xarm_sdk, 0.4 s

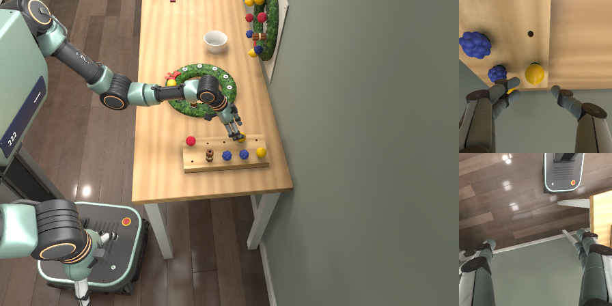R 397 -332 342, 0 0 -100, 0 100 0, 126, tips 0 -75 146, 12 74 147, -12 74 147. L 677 279 107, 51 4 -86, -7 100 0, 49, tips 0 34 145, 12 -33 147, -12 -33 147. Base. Camera 644 -484 1048, 0 57 -82, 99 9 6
right.set_servo_cartesian([397.4, -331.9, 341.6, 179.9, -0.1, -180.0])
right.set_gripper_position(850)
right.move_thumb(0.0, -74.9, 145.6)
right.move_index(11.5, 73.6, 146.7)
right.move_middle(-11.5, 73.6, 146.7)
left.set_servo_cartesian([677.0, 278.6, 106.6, 179.9, 30.9, -176.3])
left.set_gripper_position(331)
left.move_thumb(0.0, 33.6, 145.2)
left.move_index(11.5, -32.7, 146.9)
left.move_middle(-11.5, -32.6, 146.7)
base.move(0.0, 0.0, 0.0)

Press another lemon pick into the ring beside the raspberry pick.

right.set_servo_cartesian([397.0, -331.7, 341.7, 179.9, -0.1, -180.0])
left.set_servo_cartesian([684.2, 280.0, 70.3, 179.8, 31.1, -176.3])
left.set_gripper_position(333)
left.move_thumb(0.0, 33.5, 145.1)
left.move_index(11.5, -32.8, 146.9)
left.move_middle(-11.5, -33.2, 146.6)
base.move(0.2, 0.1, 0.0)
